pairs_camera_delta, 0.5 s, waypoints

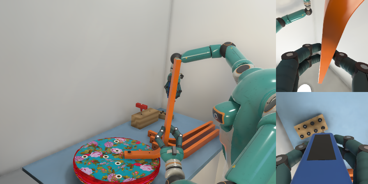R 212 22 1645, -8 95 31, 67 29 -69, 36, tips 0 -25 145, 12 28 146, -12 28 146. L 126 154 1063, -3 -73 68, -99 -7 -11, 13, tips 0 22 145, 12 -8 146, -12 -8 145. Base. Camera 663, 7 -95 -30

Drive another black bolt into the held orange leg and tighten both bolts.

R: position x=+2 y=-16 z=-5 rotation rx=-0.1 ry=+0.0 rz=-0.1 grip=-15 thumb thumb_x=+0 thumb_y=+29 thumb_z=-13 index index_x=+0 index_y=-23 index_z=-7 middle middle_x=+0 middle_y=-24 middle_z=-8 | L: position x=+0 y=-1 z=+0 rotation rx=+0.0 ry=+0.1 rz=+0.1 grip=-13 thumb thumb_x=+0 thumb_y=-25 thumb_z=-10 index index_x=+0 index_y=+21 index_z=-11 middle middle_x=+0 middle_y=+24 middle_z=-15 | base forward=+0 left=+0 turn_left=+0.0
